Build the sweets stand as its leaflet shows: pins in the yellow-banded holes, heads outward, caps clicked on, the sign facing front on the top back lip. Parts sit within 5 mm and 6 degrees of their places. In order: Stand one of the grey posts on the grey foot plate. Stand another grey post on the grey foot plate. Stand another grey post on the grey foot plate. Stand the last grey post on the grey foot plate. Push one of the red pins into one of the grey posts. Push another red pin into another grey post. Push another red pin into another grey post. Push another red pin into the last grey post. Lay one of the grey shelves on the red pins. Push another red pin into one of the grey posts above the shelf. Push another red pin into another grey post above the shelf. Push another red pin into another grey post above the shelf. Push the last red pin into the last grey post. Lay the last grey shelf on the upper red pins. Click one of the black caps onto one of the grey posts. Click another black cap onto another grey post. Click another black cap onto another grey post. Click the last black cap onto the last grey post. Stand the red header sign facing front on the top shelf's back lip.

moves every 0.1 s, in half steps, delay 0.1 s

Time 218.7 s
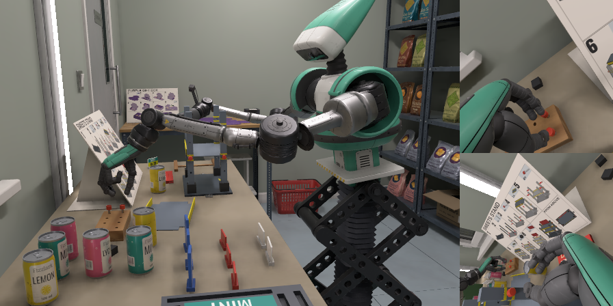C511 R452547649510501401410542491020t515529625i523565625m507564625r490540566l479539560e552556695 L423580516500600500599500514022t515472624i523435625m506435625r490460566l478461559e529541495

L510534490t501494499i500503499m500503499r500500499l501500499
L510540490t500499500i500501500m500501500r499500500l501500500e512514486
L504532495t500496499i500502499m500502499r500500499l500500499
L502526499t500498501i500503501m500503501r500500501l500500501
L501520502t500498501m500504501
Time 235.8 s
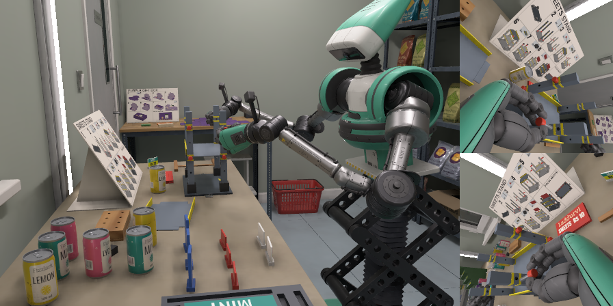C511 R485545651513501401410542489004t515538624i524559625m507555625r490543556l478542551e581565692 L496546561487500599590458512005t516464624i525443626m507445625r490458557l478459552e594574482

hold
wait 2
R501502502
hold
hold
R500498500
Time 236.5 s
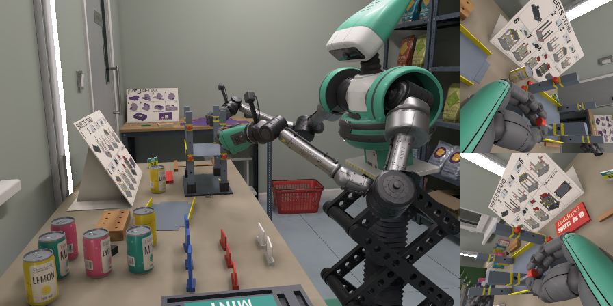C511 R485546652513501401410542488004t515538624i524559625m507555625r490543556l478542551e581565692 L496546561487500599590458512005t516464624i525443626m507445625r490458557l478459552e594574482

hold
R500498493500504500500 L500498507500498500500
R500498483500508500500 L498498518502494499500
R501496477500510500500 L499496526503492500500
R502496479500508500500 L500496524501492502500
R501496484500506500500 L500498520500494500500
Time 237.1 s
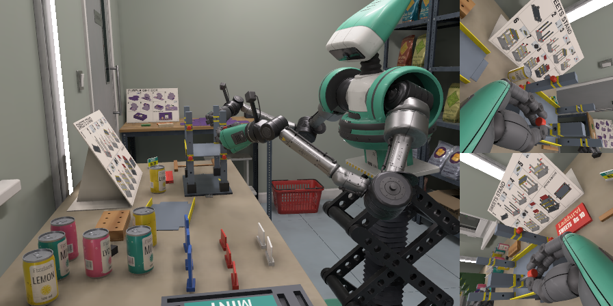C511 R484545648508501400410542493004t515538624i524559625m507555625r490543556l478542551e582566692 L496546565483499599589458515005t516464624i525443626m507445625r490458557l478459552e593575483

R501498487 L499500516
R501500487t502510497 L499500513
R502500489 L498500511
R501498492 L499500508
R502498496
